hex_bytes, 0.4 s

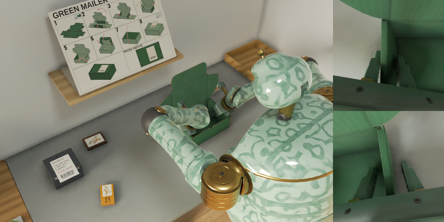R 204 1194 1199, -33 84 42, 79 -1 62, 46. L 42 1181 1081, -31 84 45, 90 11 42, 26. Base. Camera 1982, -1 70 71, 100 2 0

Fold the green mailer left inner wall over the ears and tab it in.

8008008008008008009498018008008017EE806DB1800802803
